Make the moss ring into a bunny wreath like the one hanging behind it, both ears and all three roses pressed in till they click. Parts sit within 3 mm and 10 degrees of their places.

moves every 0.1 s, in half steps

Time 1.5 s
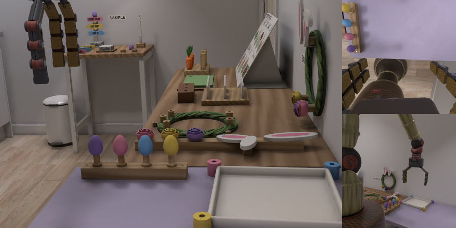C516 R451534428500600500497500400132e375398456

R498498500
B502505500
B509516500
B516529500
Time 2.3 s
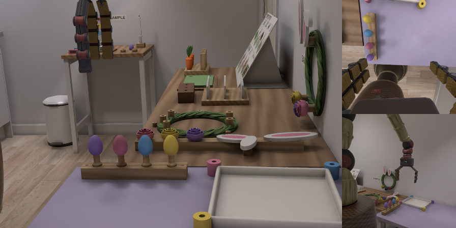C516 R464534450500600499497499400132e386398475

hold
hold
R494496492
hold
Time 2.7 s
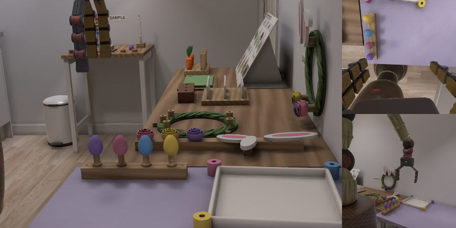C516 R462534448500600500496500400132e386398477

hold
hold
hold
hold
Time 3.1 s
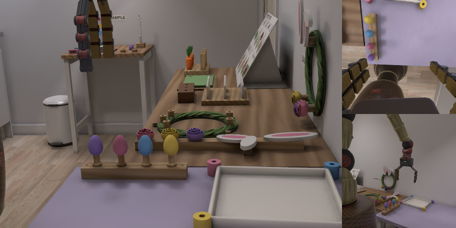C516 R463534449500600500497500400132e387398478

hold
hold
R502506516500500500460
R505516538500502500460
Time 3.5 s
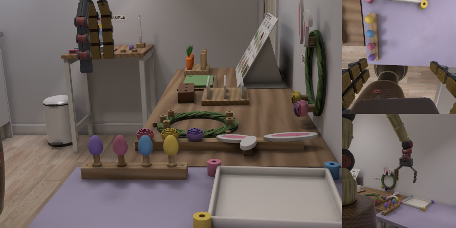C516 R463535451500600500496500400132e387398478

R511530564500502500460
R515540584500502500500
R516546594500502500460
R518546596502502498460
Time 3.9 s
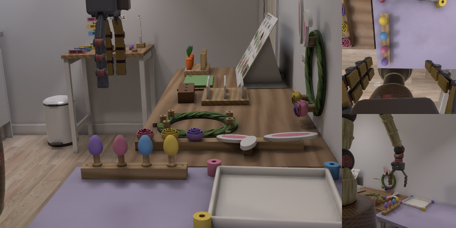C516 R467544469499600499494499400112e393401482

R518544596502502498460
R516544594502502498460
R516546594502502498460
R516548594502502498466
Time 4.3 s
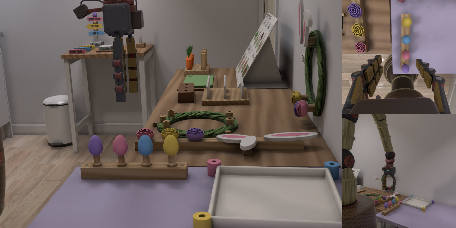C516 R471555490500600499492499400075e402406490

R516546594502502500500
R518546594502504500500
R518550592
R516554588504502498500
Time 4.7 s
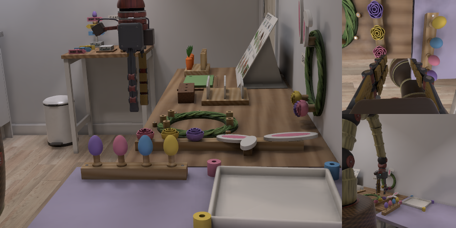C516 R476566511499600499490499400055e412413500

R515560576504502498500
R511564562502502498500
R507552542502502498500
R504534522
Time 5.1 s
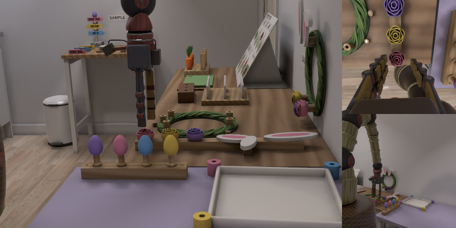C516 R478579524499600499488499401055e421422508

R500514508
hold
hold
hold
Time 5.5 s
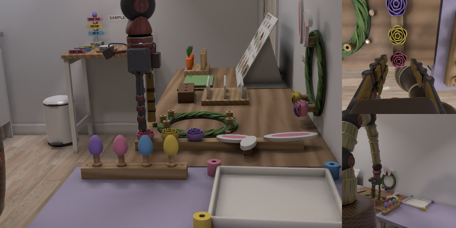C516 R478581524500600500489500401055e422424509

hold
R498496498
R498494496
hold
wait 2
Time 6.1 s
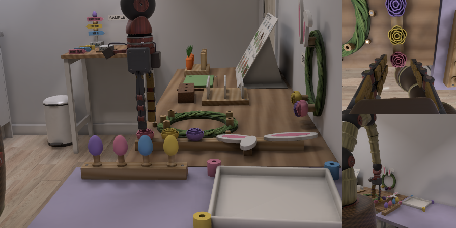C516 R478580524500600500489500401055e422423509

R496514502
R496532502500500500490
R496536500
R498526500
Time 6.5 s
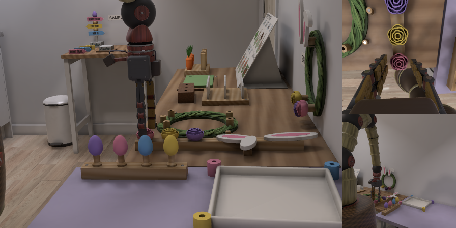C516 R478586525500600500489500401054e425427510

R496512498
hold
hold
R500496498500502500485
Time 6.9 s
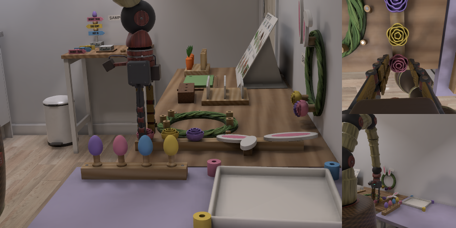C516 R478588524500600500489500401045e426428510

hold
hold
hold
hold
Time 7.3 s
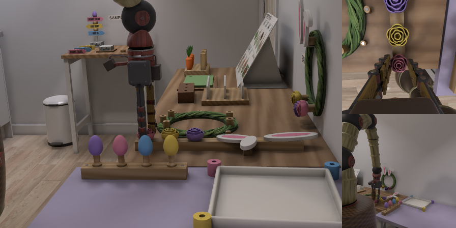C516 R478588525500600500488500401038e426428510

hold
R498494498
R498482498
R498466500
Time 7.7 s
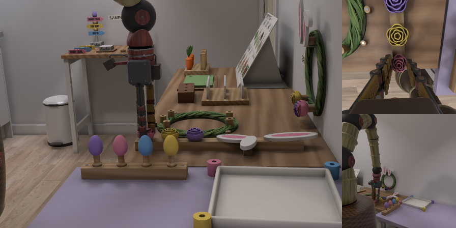C516 R478587524500600500488500401034e426428510

R502440508500500500495
R508424518
R521438546
R533468573
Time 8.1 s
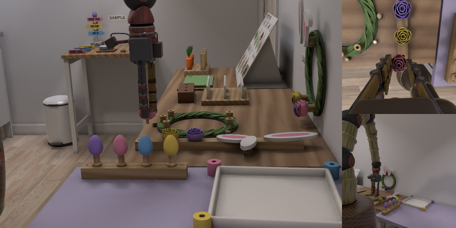C516 R480574530500600500488500401034e420421511

R543488587
R544498589
R539508581
R531516569
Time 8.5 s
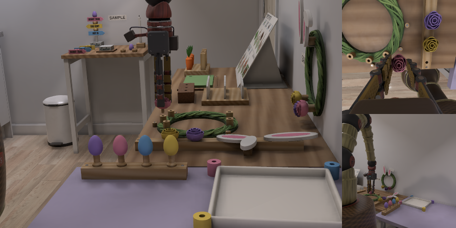C516 R490574549499600499488499401033e425427521

R521516546
R512514526
R504508510
R500500502502500498500
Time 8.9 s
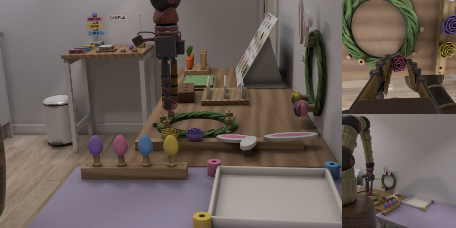C516 R494578556499600500488499401035e428432526

hold
hold
hold
hold
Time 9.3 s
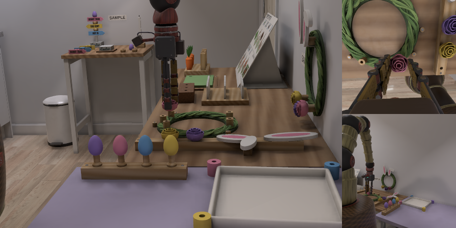C516 R494577557500600500488500401040e428432526

R490502498
R482506498
R482508500500500498500
R490506500
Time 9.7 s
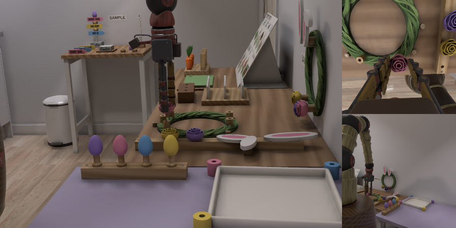C516 R491579557500600500488500401041e427432526

R494508498
R498510498
R498512498
R498514498
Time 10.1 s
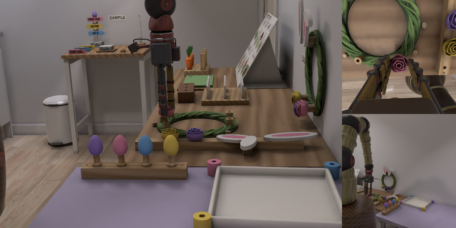C516 R491582557500600500488500401041e428434527

R498516498
R498516498
R498514498
R498514498
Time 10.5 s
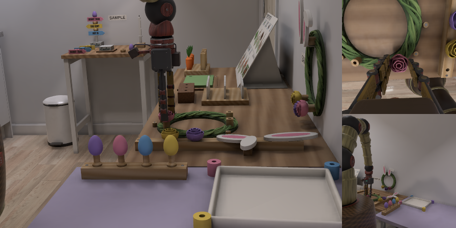C516 R491585557501600500488500401042e429436527

R498516498
R498514498
R498506498
R496498498
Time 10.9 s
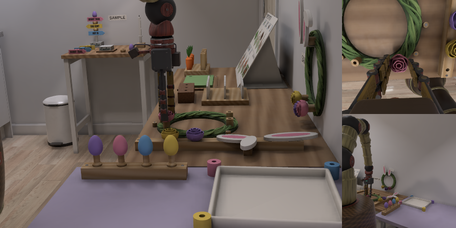C516 R491585557500600500488500401042e430436527

R496494498
R496490498
R496488498
hold
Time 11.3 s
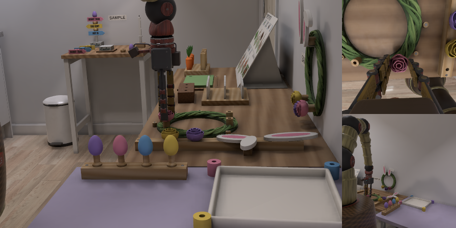C516 R491585557500600500488500401042e429435527

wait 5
R498494498
hold
hold
hold
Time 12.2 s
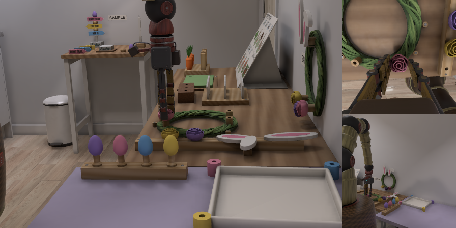C516 R491584557500600500488500401042e429435527

R498500498
R498502498500500500513
R498502498
hold
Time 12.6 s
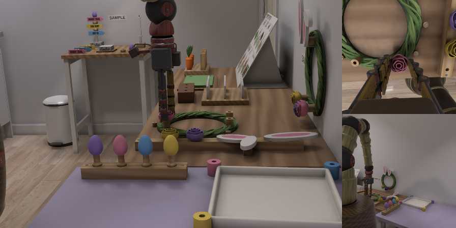C516 R491585557500600500488500401042e429436527

hold
hold
hold
hold
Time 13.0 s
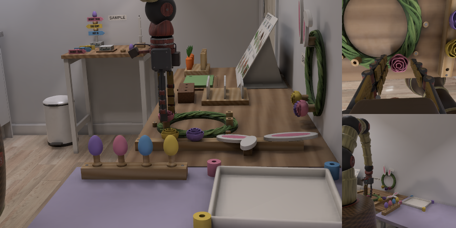C516 R491585557500600500488500401055e429436527

hold
R498494498
R498480498
R500464494
R508452476500508498500
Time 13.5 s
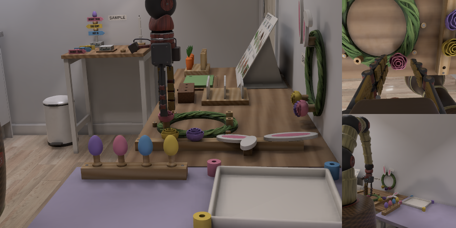C516 R491580556500600500487500401055e428433526

R521452454500520500500
R533468431500526500500
R541490415500528500500
R544500411500528502500
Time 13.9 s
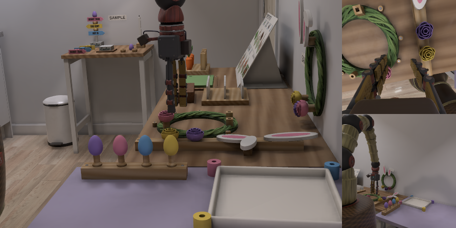C516 R499576540500600500468500405055e429430518

R544502413500528500500
R539506419500526500500
R533514427498524500500
R525516446498516498500
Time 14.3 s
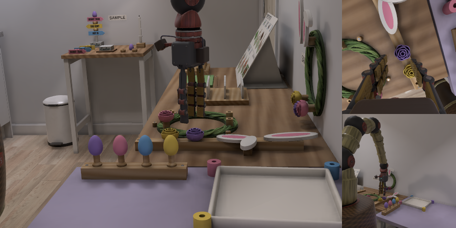C516 R508579523499600500450500413055e435434509

R513512468
R502504486500502498500
hold
R498496500
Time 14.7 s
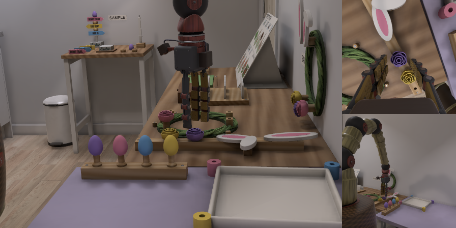C516 R509580521500600500449500414055e436435507

hold
hold
hold
R498514498
R498532498500500500489
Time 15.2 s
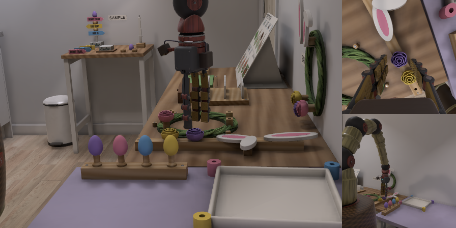C516 R509581521500600500449500414055e437436507

R498536498
R498526498
R498512498
hold
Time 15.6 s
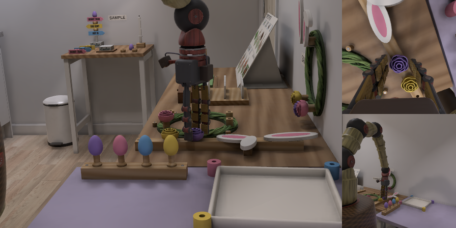C516 R509588521500600500449500414050e440440507

hold
R496496498500500500486
hold
hold
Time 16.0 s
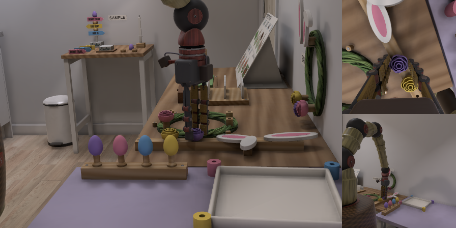C516 R509588521500600500449500414042e440440507

hold
hold
hold
R498494498
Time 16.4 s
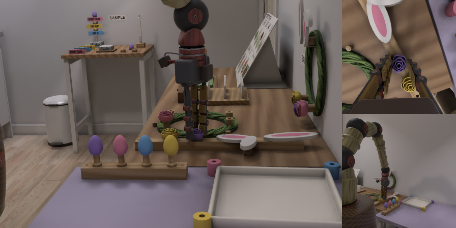C516 R509588521500600500449500414034e440440507

R498480498
R498462502
R494434512500500500495
R486420528
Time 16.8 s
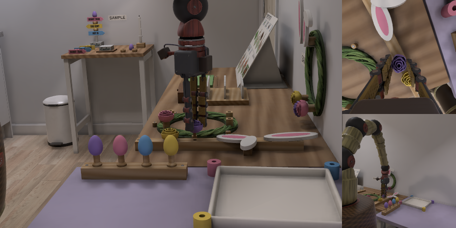C516 R509581522500600500449500414034e436435507

R475440560
R465474585
R460494599
R462496599
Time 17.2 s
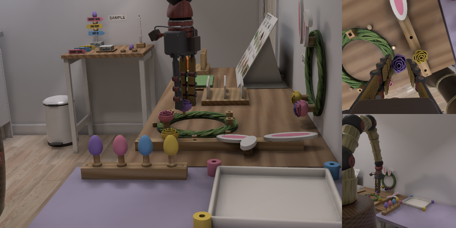C516 R502573539500600499449499414033e430430516

R460496597
R458496595
R460506591
R465516581
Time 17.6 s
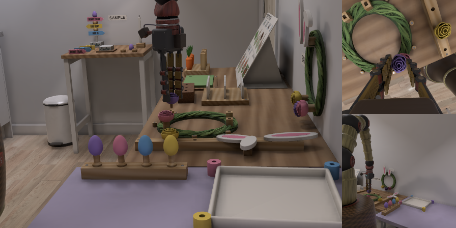C516 R494573561500600499449499414033e426431527

R475520558
R485516534
R492508512
hold
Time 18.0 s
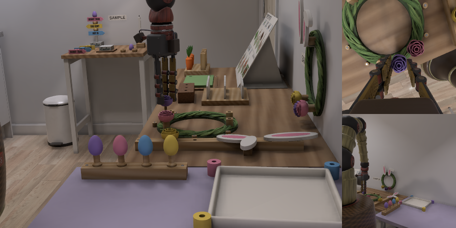C516 R490578570500600500449500414035e426434533

hold
hold
hold
hold
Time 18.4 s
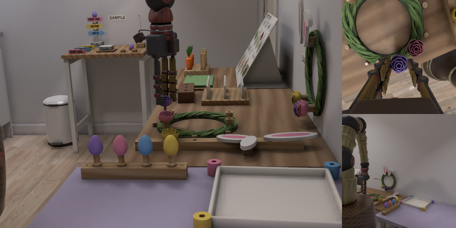C516 R490578570500600500449500414040e426434533

R494500502
R488504506500498500500
R486508506
R490508504
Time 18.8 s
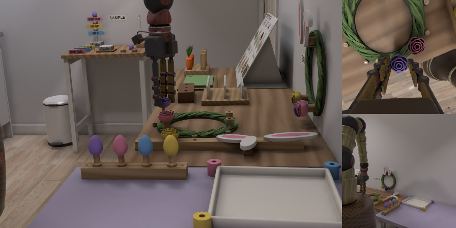C516 R489579571500600500450500413041e425434534

R494510500
R498510498
R498510498
R498512498
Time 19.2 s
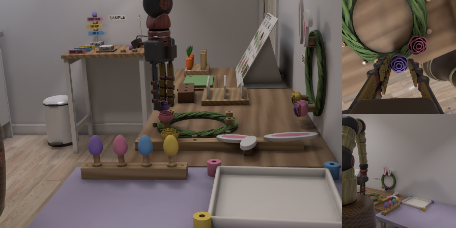C516 R488582571499600500450500414042e426436534

R498516498
R498518498
R498514498
R498514498
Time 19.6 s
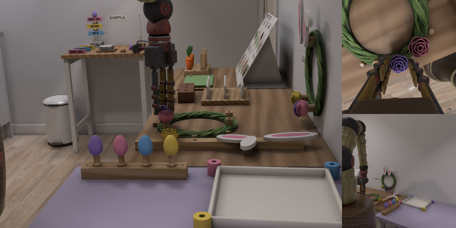C516 R488585571500600500450500414042e427438535

hold
hold
R498506498
R498498498
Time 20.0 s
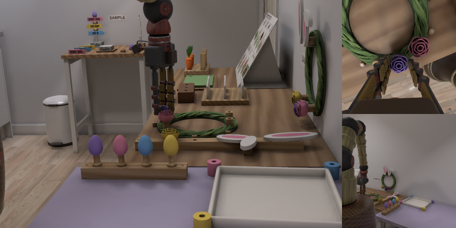C516 R488585571500600500450500414042e428439535

R498492498
R496488498
hold
hold
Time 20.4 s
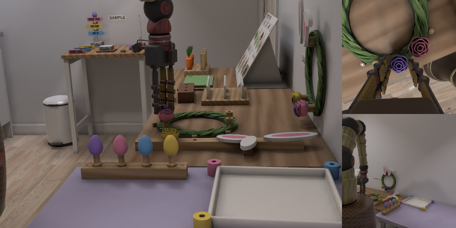C516 R488585571499600500450499414042e427438535

R498492498
hold
hold
R498496498
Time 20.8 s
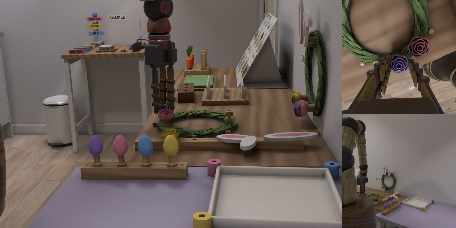C516 R488584571499600500450500414042e427438535

R498500498
R498502498500500498512
R498502498
hold
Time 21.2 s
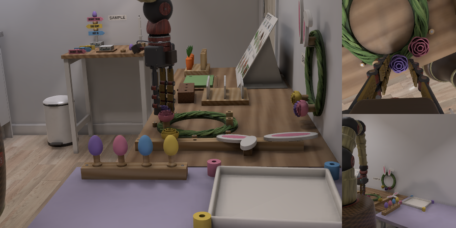C516 R488585571500600500450500413042e427438535

R498496498500500500500
hold
hold
R496494498
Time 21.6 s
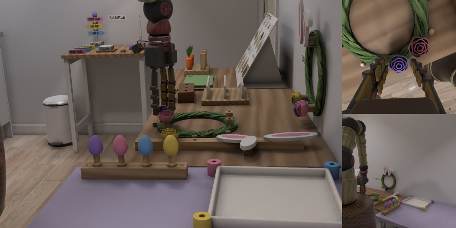C516 R488585571500600500450500413054e427438535

R496480498
R498464494500498500500
R502452480500486500500
R503452462500474500500
